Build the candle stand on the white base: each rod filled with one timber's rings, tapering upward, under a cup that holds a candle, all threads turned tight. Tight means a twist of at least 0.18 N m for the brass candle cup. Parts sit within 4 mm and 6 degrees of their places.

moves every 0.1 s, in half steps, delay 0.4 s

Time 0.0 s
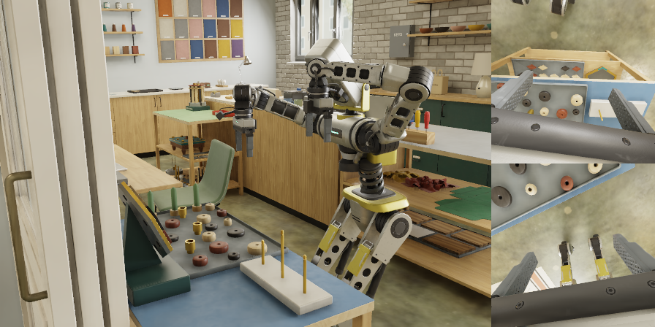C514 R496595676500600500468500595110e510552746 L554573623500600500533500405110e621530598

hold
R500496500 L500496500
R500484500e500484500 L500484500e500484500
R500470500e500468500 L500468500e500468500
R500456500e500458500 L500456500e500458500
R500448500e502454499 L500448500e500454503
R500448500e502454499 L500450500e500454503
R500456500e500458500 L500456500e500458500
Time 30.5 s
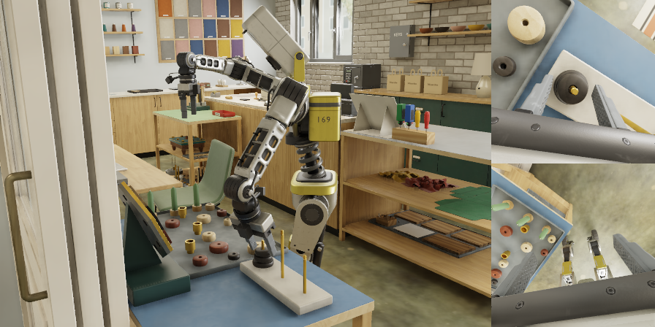C514 R442565724500600500520500598110e489522777 L508636555528591532575500434057e528533571

L443518570500468500500
L444536572500468500500
L452554563501470502500
L463564550501476502500
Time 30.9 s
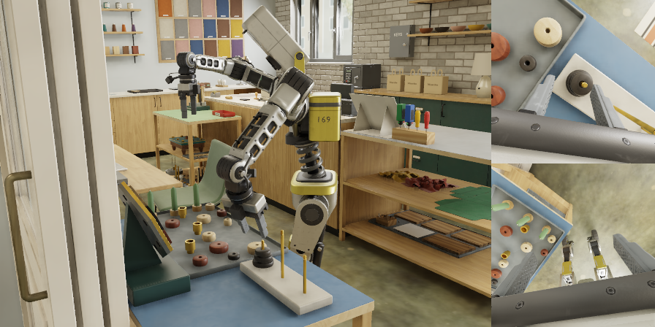C514 R442565724500600500520500598110e489522777 L500624560524591535583500444052e531527573

L479558529500486500500
L491544512
L498524501
L500508500500500500500
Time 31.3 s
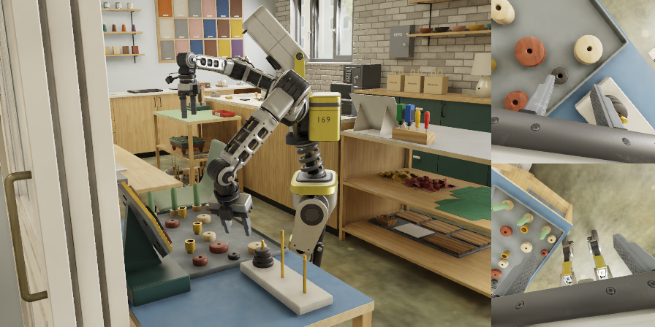C514 R442565724500600500520500598110e489522777 L490631573516591539593500462052e528530572

hold
hold
L500520500
L500538500
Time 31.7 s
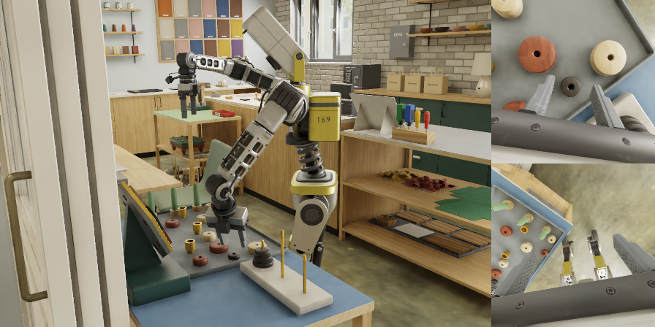C514 R442565724500600500520500598110e489522777 L487641577514591540595500468052e524537570

L500542500
L500534500
L502520499
hold
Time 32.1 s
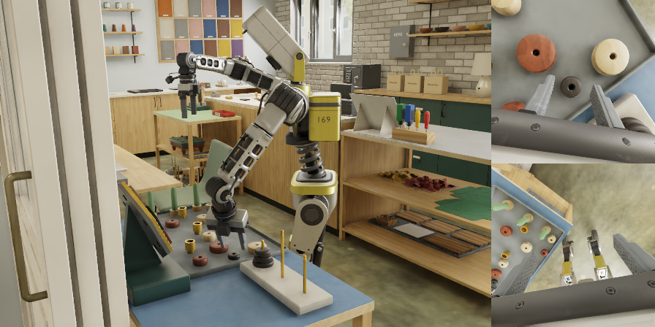C514 R442565724500600500520500598110e489522777 L487645577514591540595500468052e522540570

L500500500
L498500501500500500476
hold
hold
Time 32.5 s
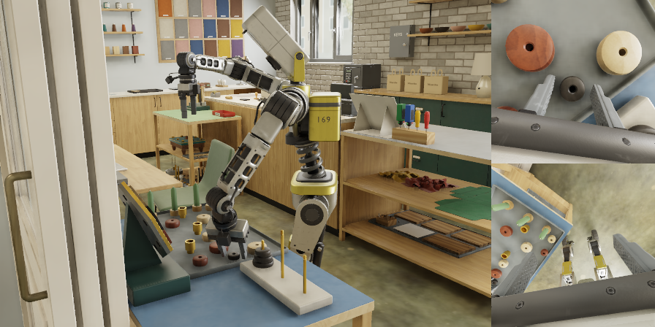C514 R442565724500600500520500598110e489522777 L487650577514591540595500468052e521543570

hold
hold
hold
L500476500
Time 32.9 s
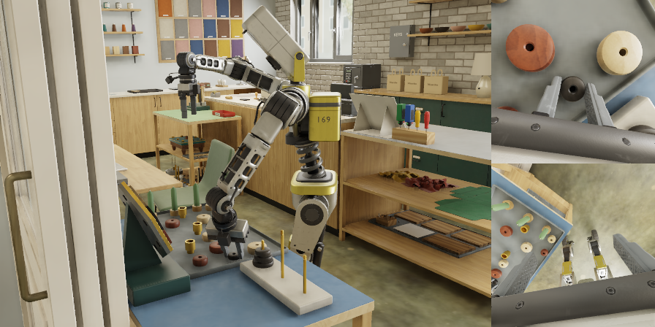C514 R442565724500600500520500598110e489522777 L487650577514591540595500468034e521543570

L503448498
L510422490500504500500
L521408478500508500500
L539416459500514500500
L557434443502520499500
L568458431502524499500
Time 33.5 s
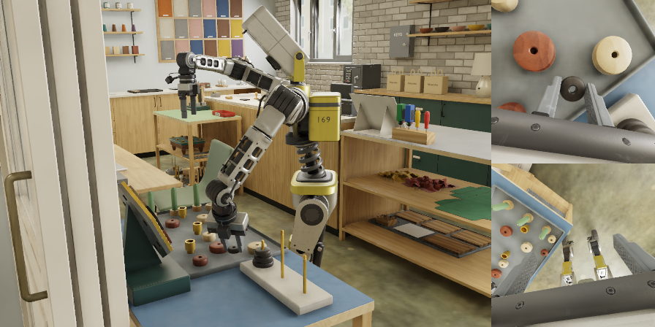C514 R442565724500600500520500598110e489522777 L487643576514591540595500468034e523539570

L570476427500524500500
L558494442500520500500
L540506461500514500500
L520508480499508498500
